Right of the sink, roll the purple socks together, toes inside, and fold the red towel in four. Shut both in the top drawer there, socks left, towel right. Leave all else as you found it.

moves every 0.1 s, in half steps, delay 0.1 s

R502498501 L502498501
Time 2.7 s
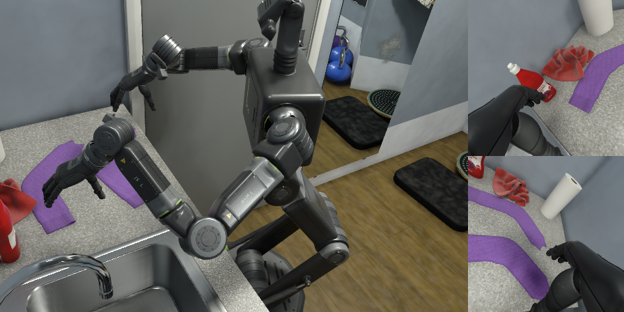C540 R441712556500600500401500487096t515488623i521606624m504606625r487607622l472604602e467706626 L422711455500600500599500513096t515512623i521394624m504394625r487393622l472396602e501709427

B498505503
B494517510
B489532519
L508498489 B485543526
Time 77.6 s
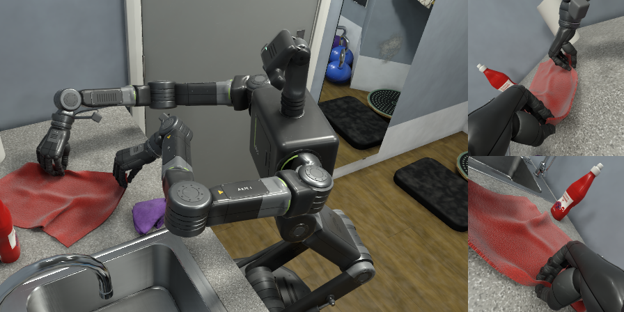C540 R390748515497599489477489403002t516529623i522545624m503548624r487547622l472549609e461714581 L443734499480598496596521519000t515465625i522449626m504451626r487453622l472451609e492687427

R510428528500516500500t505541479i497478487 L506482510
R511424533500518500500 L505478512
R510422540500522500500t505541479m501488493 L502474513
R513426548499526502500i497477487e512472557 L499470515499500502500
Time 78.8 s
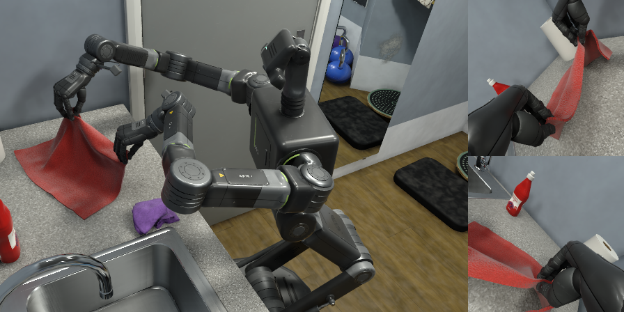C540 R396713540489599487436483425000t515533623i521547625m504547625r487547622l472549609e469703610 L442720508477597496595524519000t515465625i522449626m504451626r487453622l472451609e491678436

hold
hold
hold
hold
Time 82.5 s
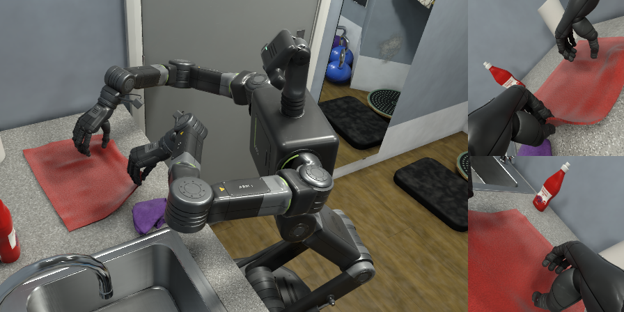C540 R415734529494599492438490422047t515516625i521577625m504578626r488578621l472580609e473712614 L453732500480598496596521519000t515465625i522449626m504451626r487453622l472451609e493684427

hold
R499494522501498498500
R496492550503494499500e518488530
R492490578503490499500
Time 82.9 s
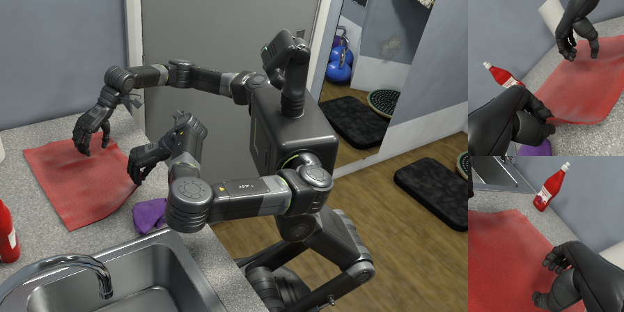C540 R415734531494600492438490422047t515516625i521577625m504578626r488578621l472580609e473712615 L453732500480598496596521519000t515465625i522449626m504451626r487453622l472451609e493684427

R492490591504488500500
R492492598506486501500
R495500602508484502500
R500508600511482506500
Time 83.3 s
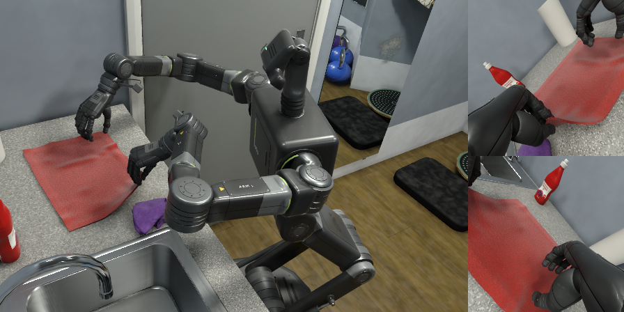C540 R413732549495600495445492417047t515516625i521577625m504578626r488578621l472580609e480710624 L453732500480598496596521519000t515465625i522449626m504451626r487453622l472451609e493684427

R503512595514482508500
R506514581514484508500
R506512565510486507500
R506506535
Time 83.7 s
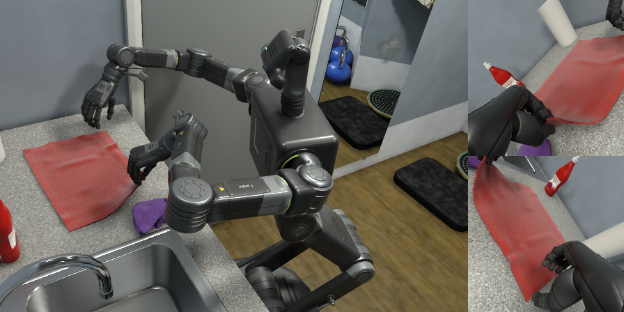C540 R413735568490600502455497411047t515516625i521577625m504578626r488578621l472580609e487709631 L453732500480598496596521519000t515465625i522449626m504451626r487453622l472451609e493684427

hold
R501498498502500501500
hold
hold
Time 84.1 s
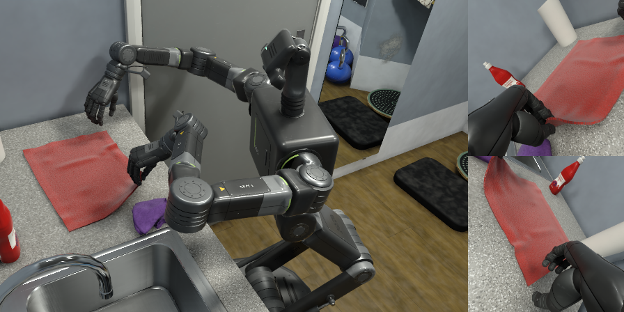C540 R413736573488599503459498409047t515516625i521577625m504578626r488578621l472580609e489709633 L453732500480598496596521519000t515465625i522449626m504451626r487453622l472451609e493684427

R502512496
R498530495
R497544494
R495544493e501508498
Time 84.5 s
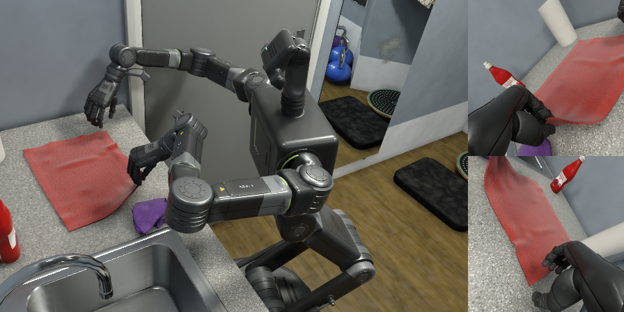C540 R413739573488599504459498409047t515516625i521577625m504578626r488578621l472580609e489710633 L453732500480598496596521519000t515465625i522449626m504451626r487453622l472451609e493684427

R498540492
R499534493500500500500
R500526496
R500516496t500503500i500498500m500497500r500498500l500495500
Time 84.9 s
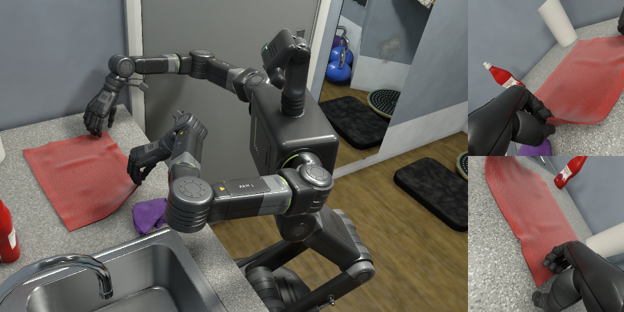C540 R412748572488599504459499409047t515516625i521577625m504578626r488578621l472580609e489712633 L453732500480598496596521519000t515465625i522449626m504451626r487453622l472451609e493684427

R501512498t500506500i500496501m500495500r500495500l500493500
Rt500506500m500495500l501493500
R502512501500500500500i500496501m500495500r500496500l501494500
Rt500506500i500494500m500495500r500496500l500494500
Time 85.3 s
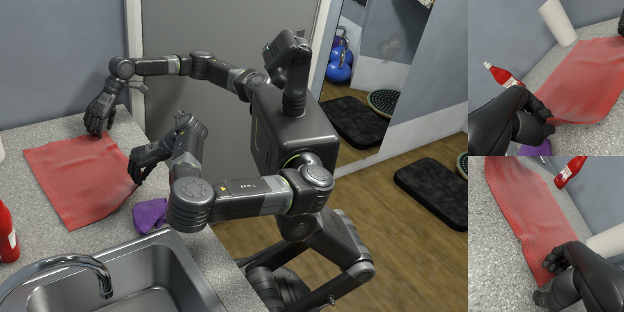C540 R411748571487599503459497409040t515519625i521574626m504574625r488574621l472574609e489712632 L453732500480598496596521519000t515465625i522449626m504451626r487453622l472451609e493684427

R504514502501500498500i500494500m500495500r500496500l500495500
R502514501501500498500t500506500i500493500m500494500r500496500l500495500
Rt500507500i500493500m500494500r500496500l500496500
Rt500508499i501492499m500494499r500496500l500496500
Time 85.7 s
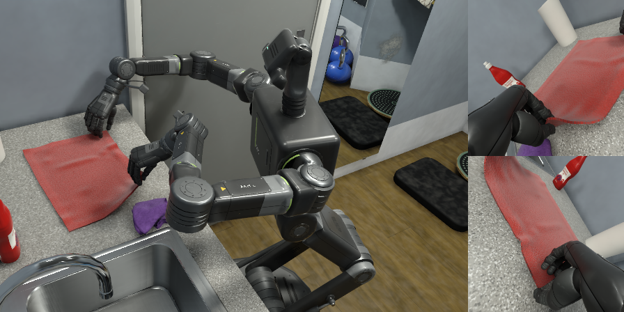C540 R411748571487599501458496409033t515521625i520570626m504568626r488570621l472567609e490713633 L453732500480598496596521519000t515465625i522449626m504451626r487453622l472451609e493684427

R502514501500498500500t500509499i501492499m500494499r500496500l500496500
Rt501508499i500497499m500494500r500496500l500496500
Rr500496500l500496500
R504514500501500498500t501506500m500495500r500496500l500496500
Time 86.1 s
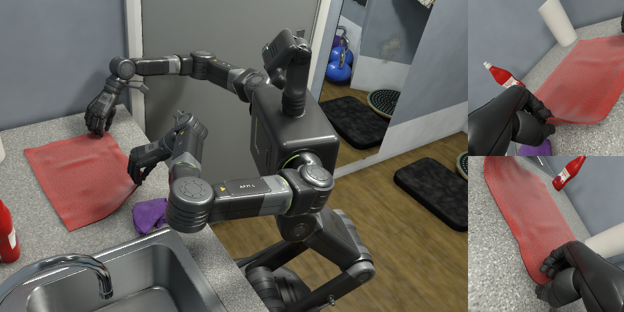C540 R411748571486599500459495409020t514528625i521564625m504561625r488565621l472562609e490713633 L453732500480598496596521519000t515465625i522449626m504451626r487453622l472451609e493684427

R503514499498500499500t501506500m500494500r500496500l500496500
Rt501506500i500501501m500494500r500496500l500496500
Rt501508499m500494499r500496500l500496500
R502514496498500499500t501509499m500493499r500496500l500496500
